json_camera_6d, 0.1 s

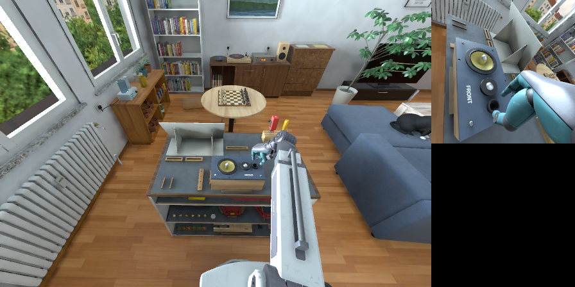R 232 96 878, 7 76 64, -68 -43 59, 18, tips 15 23 122, 15 75 123, 6 36 87, -9 31 79, -18 32 70. Base. Camera 879, 0 -73 -69
{"arm": {"position": [0.232, 0.096, 0.878], "rotation": [-0.726, 0.479, -0.493, -0.684, -0.432, 0.588], "gripper": 0.018, "thumb": [0.015, 0.023, 0.122], "index": [0.015, 0.075, 0.123], "middle": [0.006, 0.036, 0.087], "ring": [-0.009, 0.031, 0.079], "little": [-0.018, 0.032, 0.070]}, "base": [0.000, 0.000, 0.000]}

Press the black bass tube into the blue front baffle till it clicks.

{"arm": {"position": [0.229, 0.086, 0.832], "rotation": [-0.726, 0.477, -0.495, -0.684, -0.431, 0.589], "gripper": 0.031, "thumb": [0.015, 0.012, 0.122], "index": [0.015, 0.083, 0.123], "middle": [0.006, 0.036, 0.087], "ring": [-0.009, 0.031, 0.078], "little": [-0.018, 0.033, 0.071]}, "base": [0.000, 0.000, 0.000]}
